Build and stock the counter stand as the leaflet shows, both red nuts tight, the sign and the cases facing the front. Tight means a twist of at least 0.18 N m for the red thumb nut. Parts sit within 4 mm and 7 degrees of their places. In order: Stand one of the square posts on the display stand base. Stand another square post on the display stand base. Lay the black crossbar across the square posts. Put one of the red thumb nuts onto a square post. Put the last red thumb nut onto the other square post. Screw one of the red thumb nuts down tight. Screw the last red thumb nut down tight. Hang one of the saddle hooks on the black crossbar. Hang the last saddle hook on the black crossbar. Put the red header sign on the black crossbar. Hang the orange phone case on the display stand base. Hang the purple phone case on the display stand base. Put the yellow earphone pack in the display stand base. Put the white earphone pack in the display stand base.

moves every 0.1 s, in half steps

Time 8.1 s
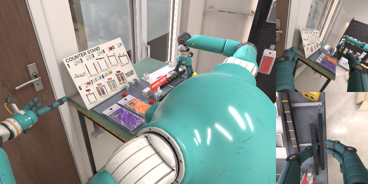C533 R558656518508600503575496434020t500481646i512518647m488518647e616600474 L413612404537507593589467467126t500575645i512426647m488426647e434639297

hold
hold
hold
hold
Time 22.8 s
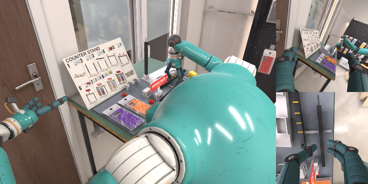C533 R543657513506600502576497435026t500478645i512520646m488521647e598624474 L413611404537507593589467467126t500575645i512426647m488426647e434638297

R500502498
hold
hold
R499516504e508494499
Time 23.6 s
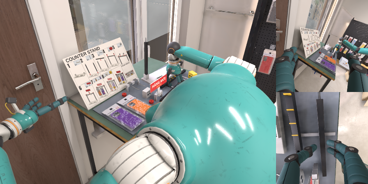C533 R544667514507600502577496436026t500478645i512520646m488521647e602622474 L413612404537507593589467467126t500575645i512426647m488426647e434639297

R502534500e510494497
R502524500e507498497
hold
R500502500
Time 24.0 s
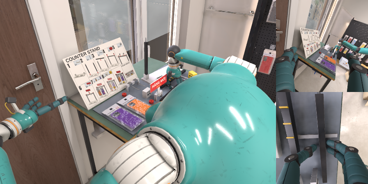C533 R544672514506600502577497436026t500478645i512520646m488521647e603621474 L413611404537507593589467467126t500575645i512426647m488426647e434638297

Rt500501500m500499500
Rt500505500i500496500m500495500
hold
Rt500505500i500496500m500495500
Rt500505500i500496500m500495500
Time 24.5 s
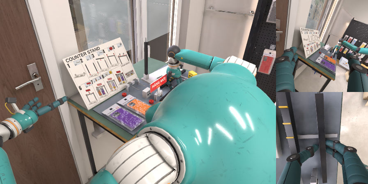C533 R544673514506600502577497436017t500483645i512517646m488517647e603621474 L413611404537507593589467467126t500575645i512426647m488426647e434638297

Rt500505500i500496500m500495500
Rt500505500i500496500m500499500
Rt500501499i500499500m500498499
Rt500511495i500492497m500490496
Rt500520489i500485493m500482492
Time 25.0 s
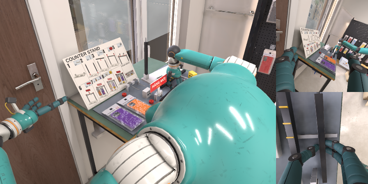C533 R544672514506600502577497436013t500485645i512515647m488515647e603621474 L413611404537507593589467467126t500575645i512426647m488426647e434638297

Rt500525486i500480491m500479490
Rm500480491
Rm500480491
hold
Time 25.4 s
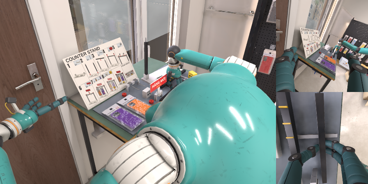C533 R544673514506600502577497436010t500487644i512514646m488514646e603621474 L413611404537507593589467467126t500575645i512426647m488426647e434638297

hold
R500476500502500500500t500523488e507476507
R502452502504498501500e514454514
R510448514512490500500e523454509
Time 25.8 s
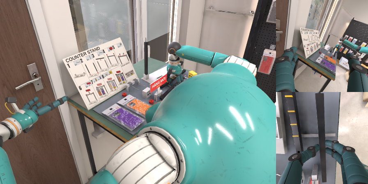C533 R544666515506600505578498437010t500487644i512514646m488514646e605616475 L413612404537507593589467467126t500575645i512426647m488426647e434638297

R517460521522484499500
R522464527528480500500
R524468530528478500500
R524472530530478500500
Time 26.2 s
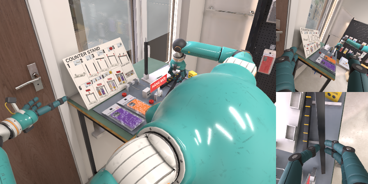C533 R549660521504597523585509449010t500487644i512514646m488514646e613608474 L413611404537507593589467467126t500575645i512426647m488426647e434638297

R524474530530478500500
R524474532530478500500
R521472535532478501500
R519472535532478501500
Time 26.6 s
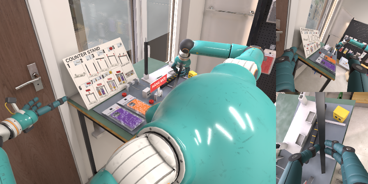C533 R554653529497588548593520469010t500487644i512514646m488514646e622602470 L413611404537507593589467467126t500575645i512426647m488426647e434639297

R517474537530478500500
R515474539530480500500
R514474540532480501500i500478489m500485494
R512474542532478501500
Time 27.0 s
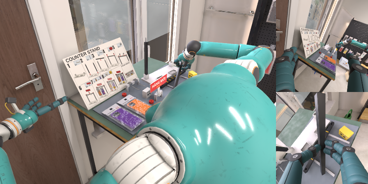C533 R557647538487574566596525490002t500492642i512511645m488511646e629600465 L413611404537507593589467467126t500575645i512426647m488426647e434639297

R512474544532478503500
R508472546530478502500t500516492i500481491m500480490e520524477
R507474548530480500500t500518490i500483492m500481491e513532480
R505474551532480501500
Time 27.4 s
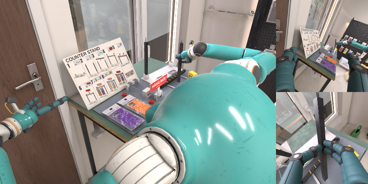C533 R558641547476560577596526509002t500493642i512512646m488512646e633604460 L413611404537507593589467467126t500575645i512426647m488426647e434638297

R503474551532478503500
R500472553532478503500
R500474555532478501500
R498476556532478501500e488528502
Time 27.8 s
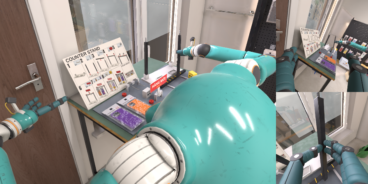C533 R558635561460537584592521534002t500494642i512512646m488512647e633607458 L413611404537507593589467467126t500575645i512426647m488426647e434638297

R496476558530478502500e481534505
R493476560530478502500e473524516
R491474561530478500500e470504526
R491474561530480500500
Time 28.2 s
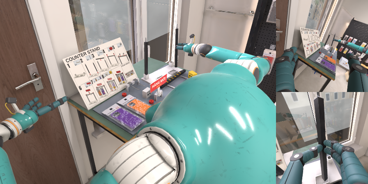C533 R556629574446518582584512552002t500494642i512512646m488512647e628612462 L413612404537507593589467467126t500575645i512426647m488426647e434638297

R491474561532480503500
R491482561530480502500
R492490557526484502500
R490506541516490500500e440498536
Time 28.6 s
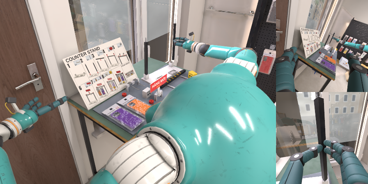C533 R554626585436502577577502564002t500494642i512512646m488512647e616605472 L413611404537507593589467467126t500575645i512426647m488426647e434638297

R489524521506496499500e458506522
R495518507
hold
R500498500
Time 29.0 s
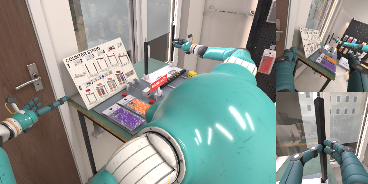C533 R553629588435500576576500565002t500494642i512513646m488512647e611606475 L413611404537507593589467467126t500575645i512426647m488426647e434638297

hold
hold
R498504502
R495508503
R493510503500500502500
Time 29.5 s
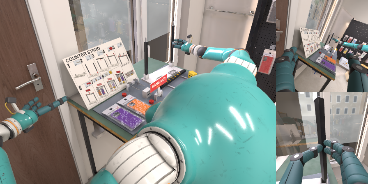C533 R552630589435500576576500565002t500494642i512513646m488512647e610607476 L413611404537507593589467467126t500575645i512426647m488426647e434638297

R493508503
R493508503
R493508503498500502500 L500500500
R498510502
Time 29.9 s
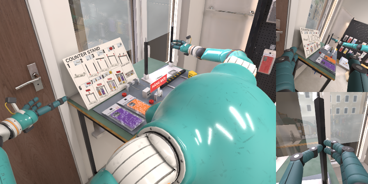C533 R551631589435500576576502565002t500494642i512513646m488513647e608608476 L413611404537507593589467467126t500575645i512426647m488426647e434638297

R500514500
R500500500500500500500
hold
hold
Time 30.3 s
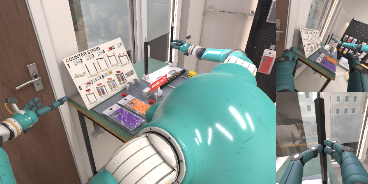C533 R551631589435500576576502565002t500494642i512513646m488513647e608608476 L413612404537507593589467467126t500575645i512426647m488426647e434638297

hold
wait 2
R500494500
R500490500
R500490500
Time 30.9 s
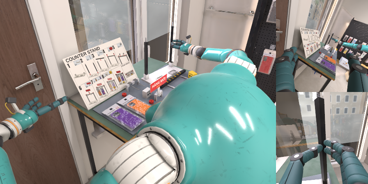C533 R551631589435500576576502565002t500494642i512513646m488512647e608608476 L413612404537507593589467467126t500575645i512426647m488426647e434638297

R500494500
hold
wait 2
R500500500
R500502500502500498500
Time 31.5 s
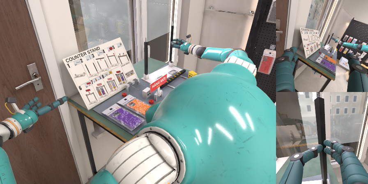C533 R551630589435500576576502565002t500494642i512513646m488512647e608607476 L413611404537507593589467467126t500575645i512426647m488426647e434638297

R500506498
R500510500
R500512500
R500510500
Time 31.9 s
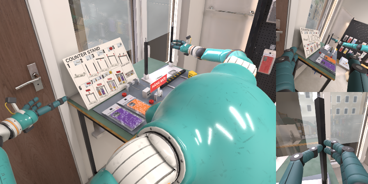C533 R551631589435499576576500565002t500494642i512513646m488512647e607609476 L413611404537507593589467467126t500575645i512426647m488426647e434638297

R500514500
R500500500
hold
hold
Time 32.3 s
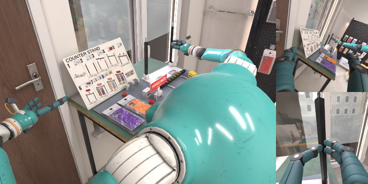C533 R551631589435499576576500565002t500494642i512513646m488512647e608609476 L413612404537507593589467467126t500575645i512426647m488426647e434638297

hold
hold
hold
R500494500
R500490500
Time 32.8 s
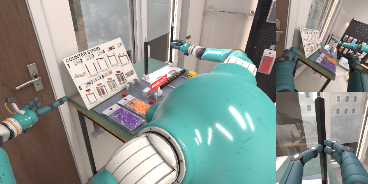C533 R551631589435500576576500565002t500494642i512513646m488512647e608608476 L413612404537507593589467467126t500575645i512426647m488426647e434638297

R500490500
R500494500
hold
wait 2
R500500500
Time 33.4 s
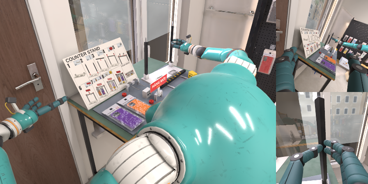C533 R551630589435500576576500565002t500494642i512513646m488512647e608607476 L413611404537507593589467467126t500575645i512426647m488426647e434638297

R500502500502502500500
R500508498
R500510498 L500500500
R500508500
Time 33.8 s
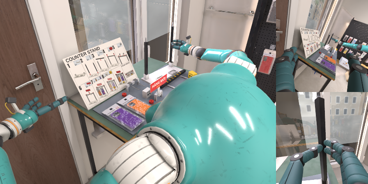C533 R551631589436499576576500564002t500494642i512513646m488512647e608609476 L413611404537507593589467467126t500575645i512426647m488426647e434638297

R500510500
R500514500
R500500500
hold
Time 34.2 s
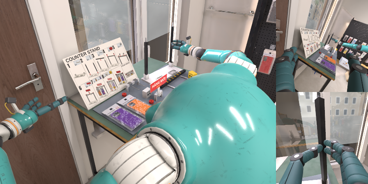C533 R551631589435499576576500565002t500494642i512513646m488513647e608609476 L413611404537507593589467467126t500575645i512426647m488426647e434638297

hold
hold
hold
hold
R500494500
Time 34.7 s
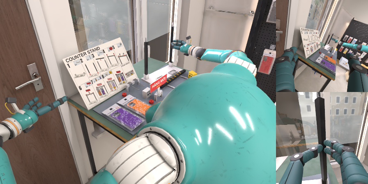C533 R551631589436499576576500564002t500494642i512513646m488513647e608609476 L413611404537507593589467467126t500575645i512426647m488426647e434638297

R500490500
R500488500
R498494500
hold
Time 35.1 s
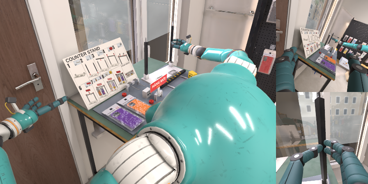C533 R551630589436499576576500564002t500494642i512513646m488513647e609608476 L413611404537507593589467467126t500575645i512426647m488426647e434638297

L500500500
hold
R502500498
R503502496
R502506498
